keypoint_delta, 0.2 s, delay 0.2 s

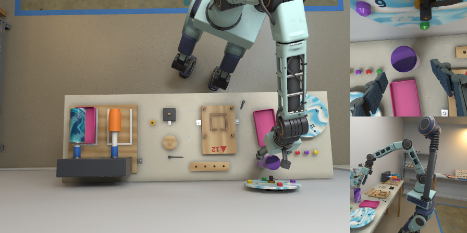R 365 1004 -31, 14 94 -32, -97 6 -23, 84. Camera 2048, 0 99 11, 100 0 0

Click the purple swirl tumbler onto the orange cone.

R520505495490505504493493492
